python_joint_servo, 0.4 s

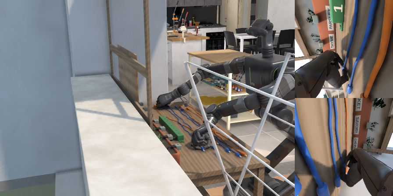R joints 69 60 -81 101 13 -65 28, 580 -415 2, 23 -71 -67, 95 30 1, 2, tips 17 34 106, 18 59 108, 7 44 73, -10 40 65, -21 39 59. L joints 94 40 -114 97 26 -82 53, 586 321 2, 9 75 -66, -99 11 0, 2, tips 17 -34 106, 18 -59 108, 6 -44 73, -10 -40 66, -21 -39 59. Torso joints 218. Base. Camera 1185 1647 685, -23 -93 -27, -97 25 -4
right.servo_j([1.205, 1.051, -1.416, 1.762, 0.229, -1.140, 0.495])
right.gripper.move(0.002)
right.move_thumb(0.017, 0.034, 0.106)
right.move_index(0.018, 0.059, 0.108)
right.move_middle(0.007, 0.044, 0.073)
right.move_ring(-0.010, 0.040, 0.065)
right.move_little(-0.021, 0.039, 0.059)
left.servo_j([1.638, 0.700, -1.985, 1.691, 0.451, -1.437, 0.923])
left.gripper.move(0.002)
left.move_thumb(0.017, -0.034, 0.106)
left.move_index(0.018, -0.059, 0.108)
left.move_middle(0.006, -0.044, 0.073)
left.move_ring(-0.010, -0.040, 0.066)
left.move_little(-0.021, -0.039, 0.059)
torso.move(0.218)
base.move(0.000, 0.000, 0.000)

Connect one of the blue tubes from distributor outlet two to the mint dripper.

right.servo_j([1.212, 1.055, -1.413, 1.778, 0.240, -1.157, 0.486])
right.gripper.move(0.000)
right.move_thumb(0.020, 0.056, 0.093)
right.move_index(0.023, 0.038, 0.094)
right.move_middle(0.007, 0.044, 0.068)
right.move_ring(-0.010, 0.040, 0.061)
right.move_little(-0.020, 0.040, 0.055)
left.servo_j([1.645, 0.698, -1.980, 1.702, 0.461, -1.452, 0.917])
left.gripper.move(0.001)
left.move_thumb(0.021, -0.056, 0.093)
left.move_index(0.023, -0.037, 0.093)
left.move_middle(0.006, -0.044, 0.068)
left.move_ring(-0.010, -0.040, 0.060)
left.move_little(-0.020, -0.039, 0.055)
